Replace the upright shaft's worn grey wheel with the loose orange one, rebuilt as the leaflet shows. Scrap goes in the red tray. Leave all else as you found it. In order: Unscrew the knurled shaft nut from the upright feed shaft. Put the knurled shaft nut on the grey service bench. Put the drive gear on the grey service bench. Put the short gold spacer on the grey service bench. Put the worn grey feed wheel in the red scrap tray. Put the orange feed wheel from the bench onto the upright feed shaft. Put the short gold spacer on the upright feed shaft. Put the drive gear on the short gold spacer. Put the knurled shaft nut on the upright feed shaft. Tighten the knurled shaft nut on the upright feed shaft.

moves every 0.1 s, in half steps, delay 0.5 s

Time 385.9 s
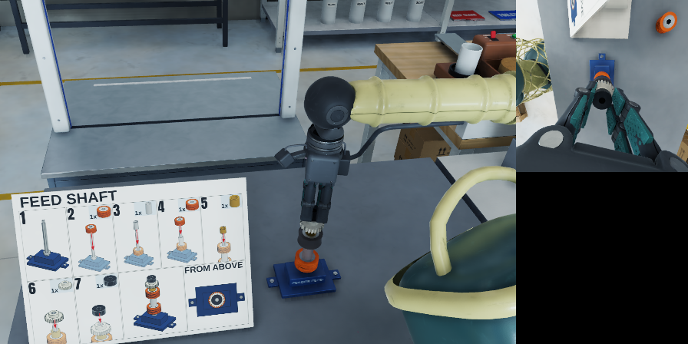C537 R533655432500600500500500600028e652605444

R497492499501396502500e495520511
R497492499501394502500e497518509
R499494498500396500500e495518511
R499498498500396500500
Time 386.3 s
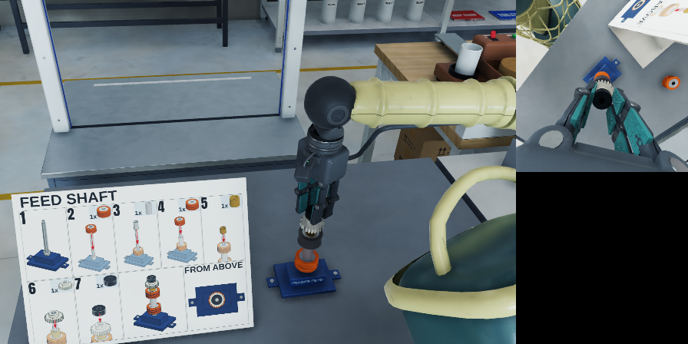C537 R533655432500600500423500563028e651611448

R499500498500396500500
R499498498502396499500e494518509
R499498498502394499500
R500498500499402498500
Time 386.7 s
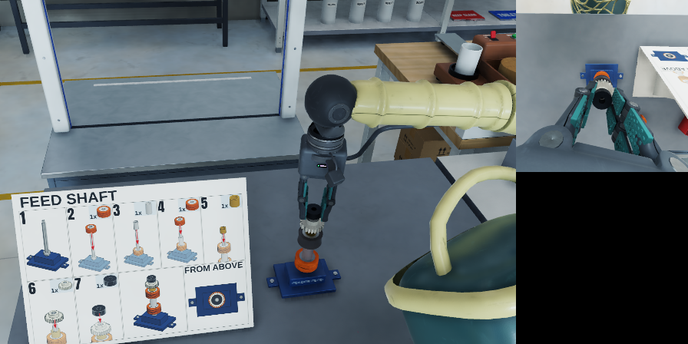C537 R533654432500600500400500499028e651615450

R500498500499440498500
R499498498500478500500
hold
hold
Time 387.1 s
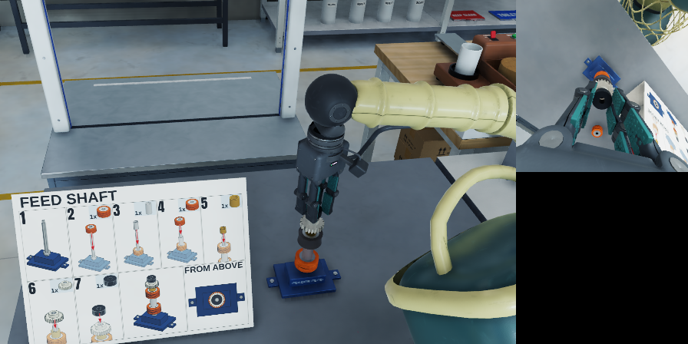C537 R533654432500600500429500429028e649618452

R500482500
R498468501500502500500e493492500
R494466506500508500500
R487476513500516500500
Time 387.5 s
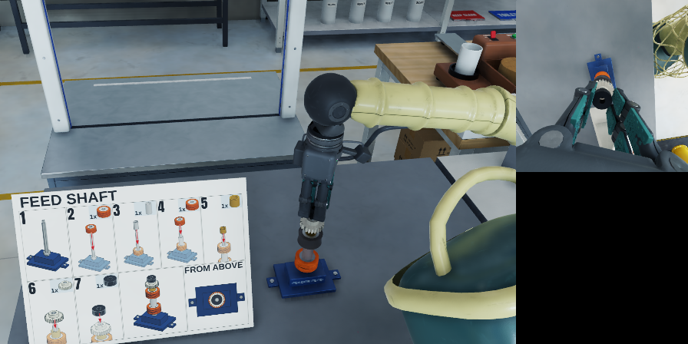C537 R533654432500600500470500405028e649620453

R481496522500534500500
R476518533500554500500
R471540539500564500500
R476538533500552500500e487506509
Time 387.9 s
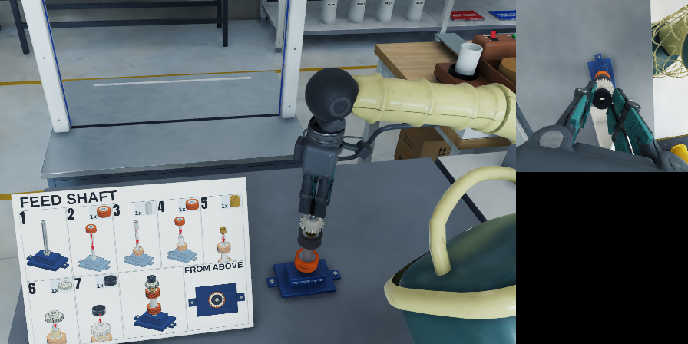C537 R533650432500600500469500405029e648619452

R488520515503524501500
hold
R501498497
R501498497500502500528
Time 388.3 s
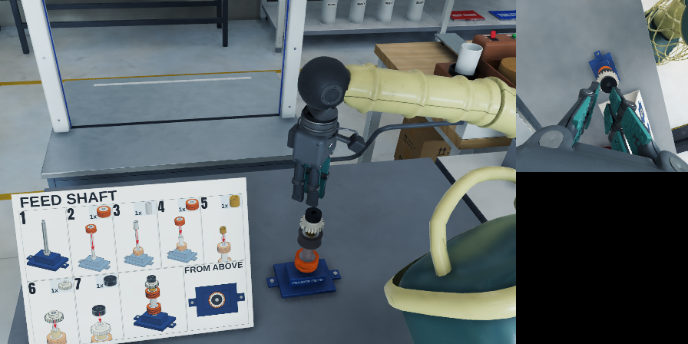C537 R529649437500600499446500416020e646617453

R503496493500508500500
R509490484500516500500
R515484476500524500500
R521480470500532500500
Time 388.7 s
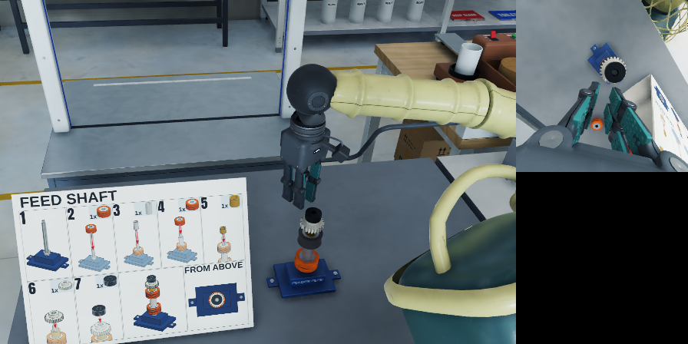C537 R526654441500600500428500430020e644617454

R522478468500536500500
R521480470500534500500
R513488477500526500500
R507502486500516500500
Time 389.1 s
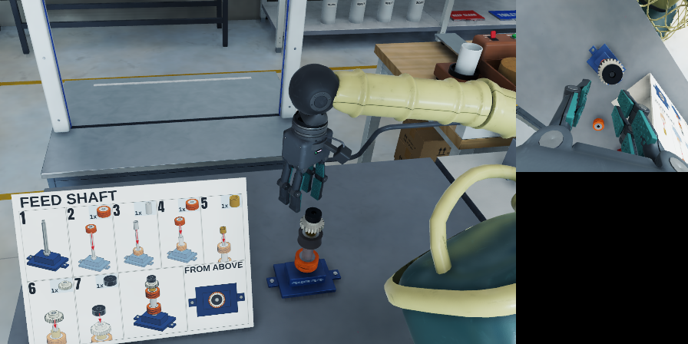C537 R527653440500600500424500435048e645617453

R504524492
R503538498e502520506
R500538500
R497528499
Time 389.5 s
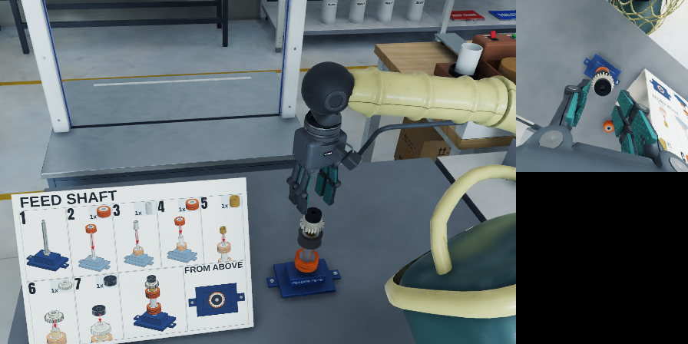C537 R532649433500600501410500456048e649614450

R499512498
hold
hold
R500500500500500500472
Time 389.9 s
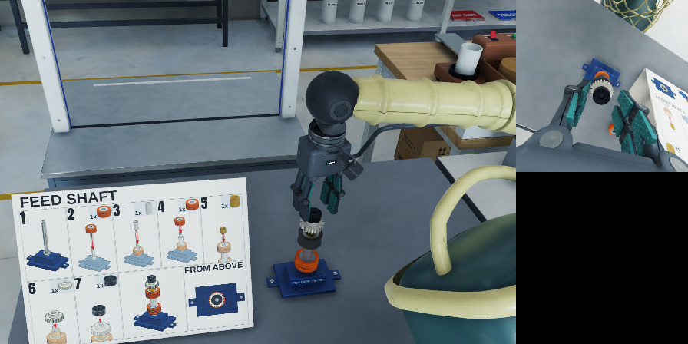C537 R533653431500600501407500462048e650615450

hold
hold
hold
hold
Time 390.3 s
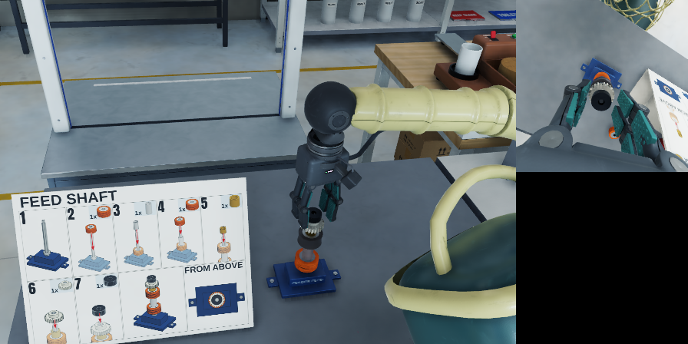C537 R533657431500600501408500462048e651617451

hold
R499492498
R499486498
R499482498
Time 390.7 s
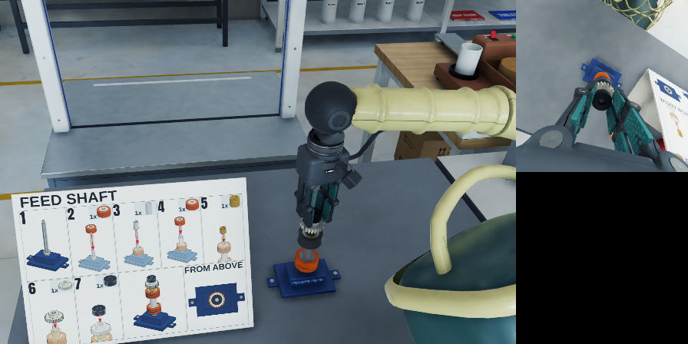C537 R533657432500600501408500462028e651617451

R499482498
R499480498
R501480497500500500500
hold
hold
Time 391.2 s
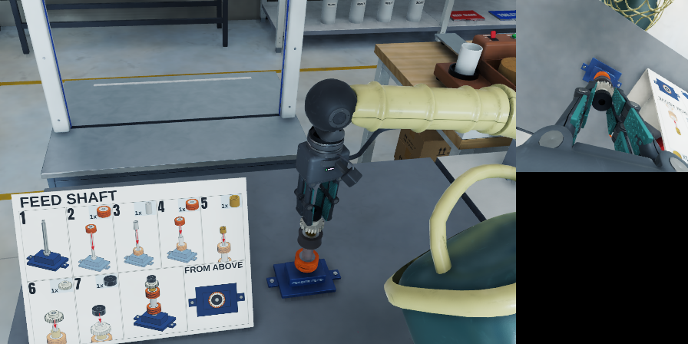C537 R533656432500600500408500462028e651617451

hold
hold
R498500497
hold
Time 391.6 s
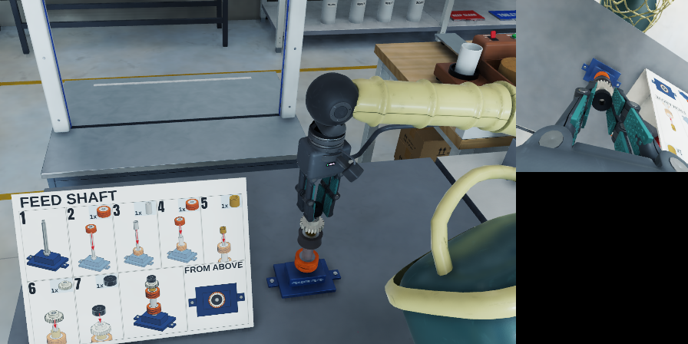C537 R533653431500600500408500462028e650615450

hold
hold
R497482499
R497468502
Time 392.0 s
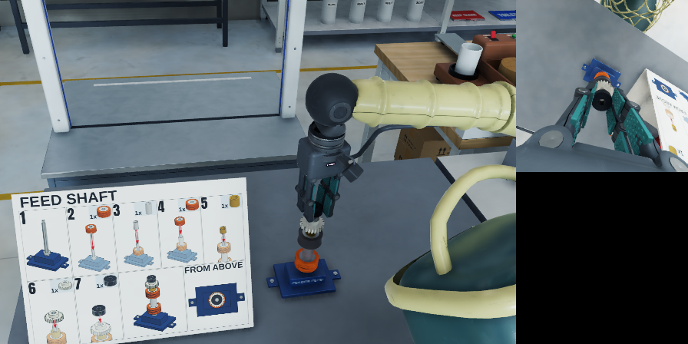C537 R533653431500600500408500462028e650616450

R492468510500506500500
R484480520500514500500
R476502533500524500500e481498508
R468520543500532500500e476502511
R464534548500536500500e474502512
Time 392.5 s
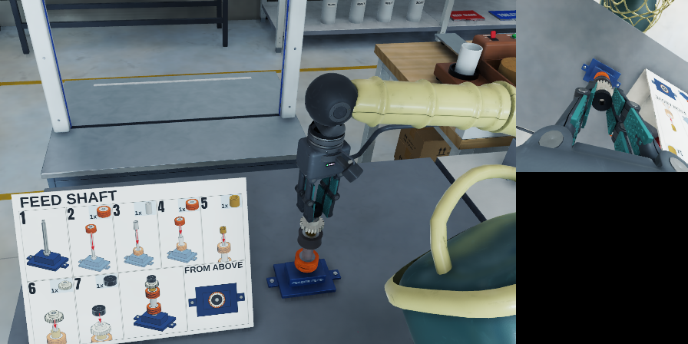C537 R533652431500600500408500462028e650615450

R464540548503538501500e474504512
R464546548503538501500
R465548545501536502500
R465550545501536502500
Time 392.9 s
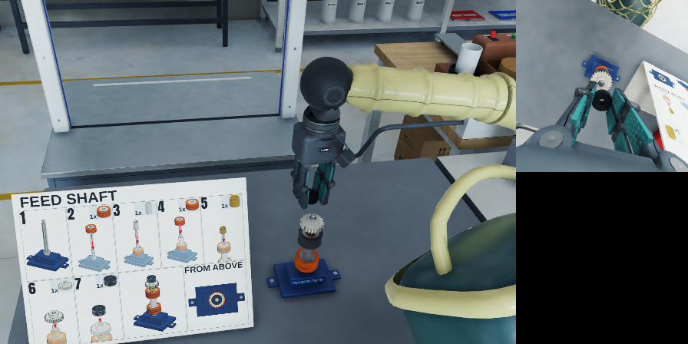C537 R529649437500600499403500475028e646613451

R467552544501538502500
R468554543501538502500
R469556540501538502500e473514513
R471558539503536501500e474518515
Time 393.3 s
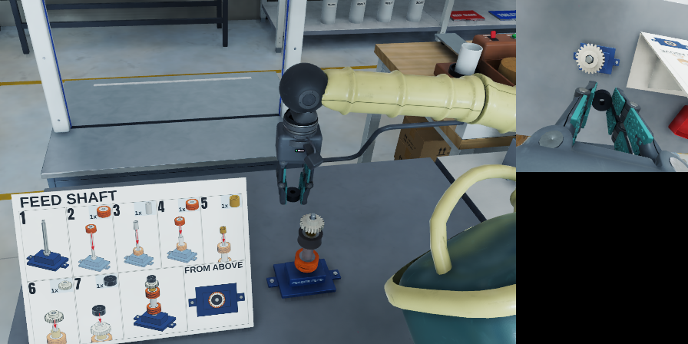C537 R521658448501600500400501503028e640614454

R473560539502536499500
R472560538501538502500
R473562535501536502500
R478572529501528502500e476522514
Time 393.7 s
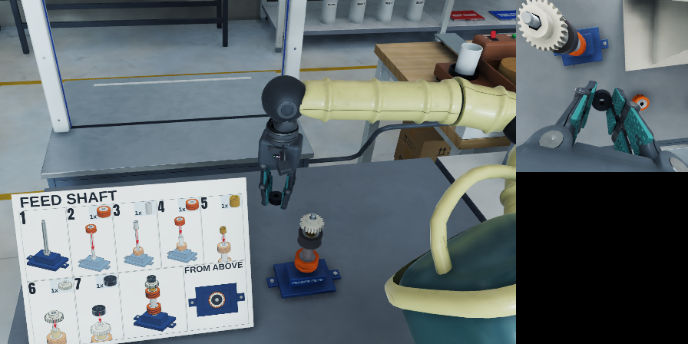C537 R514670457500600500405500530028e634615457

R483578521501520502500e481530515
R491572511501510502500e486528512
R497556502e494518506
R499536498e498514504
